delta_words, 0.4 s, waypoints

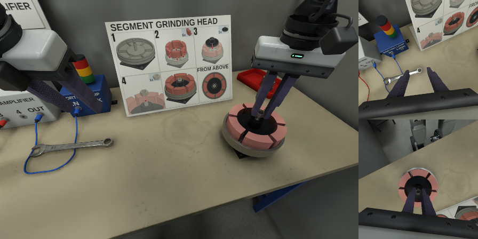R 212 256 278, 0 100 0, -95 0 32, 18. L -221 215 252, 2 93 36, 100 0 -5, 60. Base. Head -3 46. Camera 1227, 0 72 70, 100 0 0

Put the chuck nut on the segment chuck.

R down 5 cw 9 close 18 L right 0 cw 1 B499500500 E499500
